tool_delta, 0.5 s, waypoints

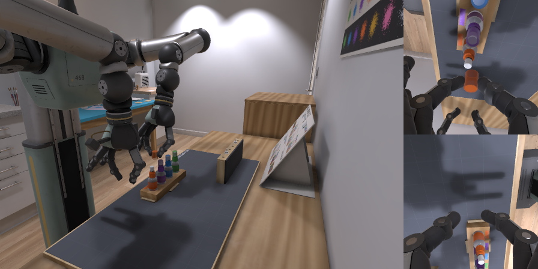R -196 285 548, 1 100 2, -92 0 39, 26, tips 0 -23 145, 23 103 129, 0 21 147, -23 102 130. L -143 269 686, -15 94 -30, 94 4 -34, 13, tips 0 17 144, 23 -78 145, 0 -14 146, -23 -88 141. Base. Camera 440, 1 29 96, 100 -2 0

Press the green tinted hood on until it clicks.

R499500500500501500501t500500500i500500500m500500500r500501499 L495498517501498505487t500493497i500500500m500513495r500499499 B500500500
